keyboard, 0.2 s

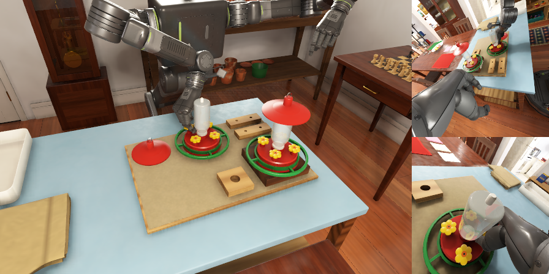R -35 542 745, 19 97 -15, -63 0 -77, 0, tips 16 40 122, 17 52 123, 6 45 62, -10 43 56, -22 42 51. L 393 353 977, -15 98 10, 55 0 83, 26, tips 15 -18 124, 15 -76 126, 6 -44 74, -10 -40 66, -21 -39 59. Base. Camera 1405, 1 61 79, 100 -1 0

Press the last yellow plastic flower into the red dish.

R> z13 thumb -1 -17 3 index -2 19 3 middle 0 -1 9 ring 0 -2 7 little 1 -2 6
